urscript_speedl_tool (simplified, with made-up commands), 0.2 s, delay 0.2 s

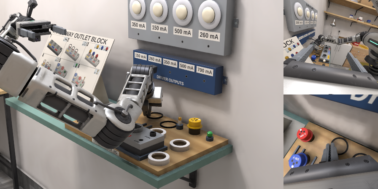R 16 467 1280, 9 78 62, 99 1 -15, 3. L -318 213 1364, 69 7 -72, -73 -1 -69, 110. Camera 506, 0 30 95, 100 0 0

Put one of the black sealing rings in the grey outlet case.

right: speedl(in_tool([0.011, -0.054, -0.168, 0.00, 0.00, 0.00]), a=5)
right: rq_move(254)
left: speedl(in_tool([0.000, 0.000, 0.000, 0.00, 0.00, 0.00]), a=5)
left: rq_move(0)
